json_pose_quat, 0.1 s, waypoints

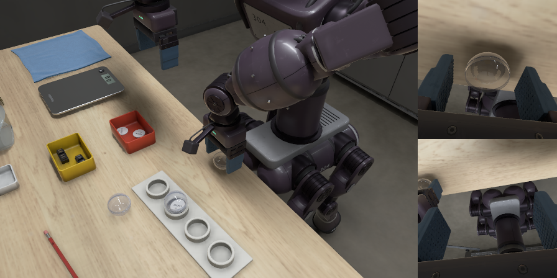R 595 34 235, 0 0 -100, 0 -100 0, 94. L 544 219 34, 0 1 -100, -1 -100 -1, 70. Camera 902 692 628, -41 -61 -67, -83 56 -1
{"right": {"position": [0.595, 0.034, 0.235], "rotation": [0.000, -1.000, 0.000, 0.000], "gripper": 0.094}, "left": {"position": [0.544, 0.219, 0.034], "rotation": [0.004, -1.000, 0.003, -0.001], "gripper": 0.070}}

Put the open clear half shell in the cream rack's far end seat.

{"right": {"position": [0.595, 0.035, 0.234]}, "left": {"position": [0.545, 0.219, 0.027], "rotation": [0.000, -1.000, -0.001, 0.000]}}
